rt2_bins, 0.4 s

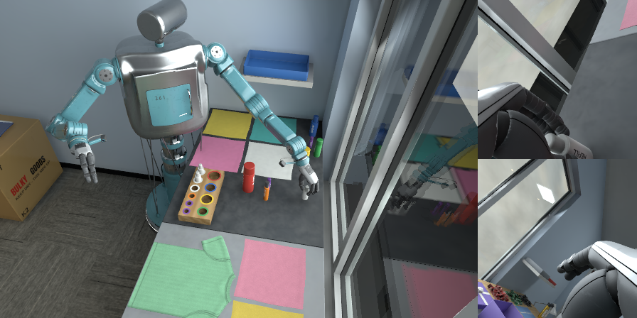R 558 -350 383, 74 7 -67, 66 6 74, 96, tips 15 -12 123, 21 106 124, 4 106 125. L 615 482 62, 0 1 -100, -91 -41 0, 21, tips 15 -26 124, 21 -61 126, 4 -63 125. Base. Camera 1444 -196 1193, -68 28 -68, 36 93 2

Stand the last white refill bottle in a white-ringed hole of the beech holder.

0 128 128 128 128 128 128 0 128 128 128 128 128 128 128 128 128 128 128 147 128 128 128 238 128 128 128 128 128 128 128 128 128 128 128 128
